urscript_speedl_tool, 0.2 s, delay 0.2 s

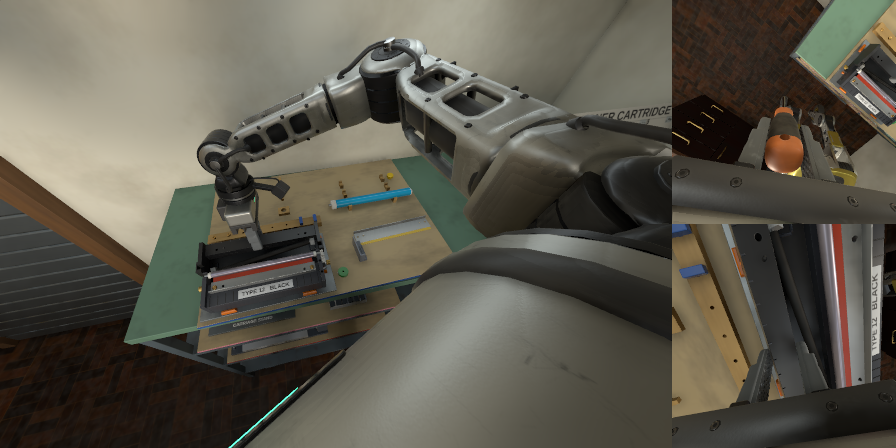R -182 423 297, 4 99 -14, 23 -15 -96, 29. L -378 130 7, 0 100 0, 79 0 61, 33. Base. Head -38 51. Camera 500, 0 78 63, 100 0 0

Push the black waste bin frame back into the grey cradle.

speedl(in_tool([0.000, -0.012, 0.021, -0.16, 0.00, 0.00]), a=5) # right
rq_move(212) # right
speedl(in_tool([0.000, 0.000, 0.000, 0.00, 0.00, 0.00]), a=5) # left
rq_move(254) # left
set_base([0.000, 0.000, 0.00])
set_head([0.00, 0.00])
